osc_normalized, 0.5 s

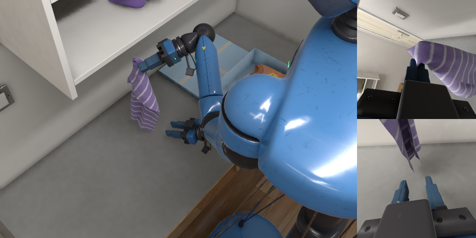R 506 -37 103, 89 25 -38, 27 -96 0, 36. L 583 17 434, 49 78 -38, 10 -48 -87, 4. Base. Camera -82 649 1333, 39 -48 -79, -77 -64 1

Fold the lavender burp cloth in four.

[0.099, 0.007, -0.074, 0.010, -0.020, 0.099, 0.23, 0.000, 0.000, 0.000, 0.000, 0.000, 0.000, 0.88, 0.000, 0.000, 0.000]
